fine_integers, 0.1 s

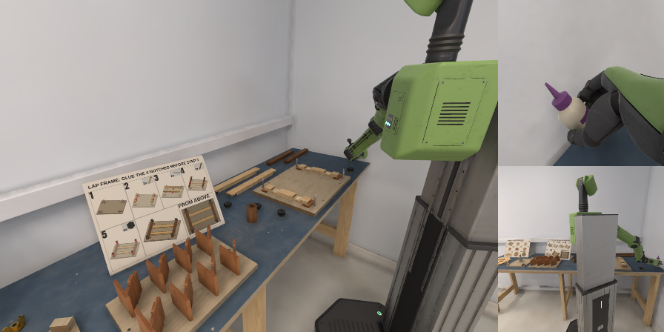R -48 -835 75, 9 -93 -36, -99 -10 1, 36, tips 15 20 124, 24 70 125, 6 71 125, -10 43 56. Base. Camera 425 678 567, 15 -92 -37, -99 -16 -3
-4775,-83474,7501,15672,-14062,10628,3589,1510,1993,12435,2440,7017,12483,628,7145,12542,-1007,4267,5571,0,0,0

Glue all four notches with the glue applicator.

-4782,-83398,7337,16037,-14039,10674,2096,1710,3761,12042,2348,6193,12276,549,6251,12290,-1005,4270,5565,-1,-1,0
